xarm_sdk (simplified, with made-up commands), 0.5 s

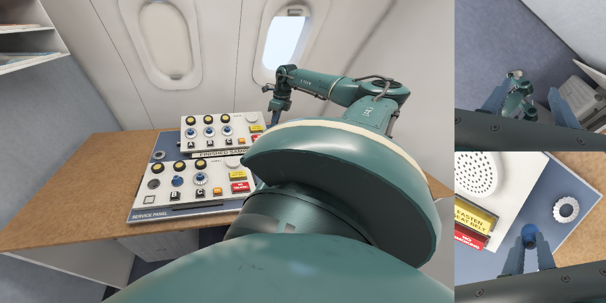R 228 -696 108, 0 0 -100, -8 -100 0, 18. L 239 438 196, 0 0 -100, 92 -40 0, 60. Base. Head -57 42. Camera 76 -70 476, 41 -62 -67, -83 -55 0
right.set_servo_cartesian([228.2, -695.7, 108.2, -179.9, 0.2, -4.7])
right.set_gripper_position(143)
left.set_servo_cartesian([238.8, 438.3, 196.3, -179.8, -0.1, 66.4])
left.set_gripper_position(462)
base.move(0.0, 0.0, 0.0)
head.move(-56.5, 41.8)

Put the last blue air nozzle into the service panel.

right.set_servo_cartesian([267.7, -608.5, 164.9, -180.0, 0.0, -6.5])
right.set_gripper_position(0)
base.move(-0.1, 0.0, 0.0)
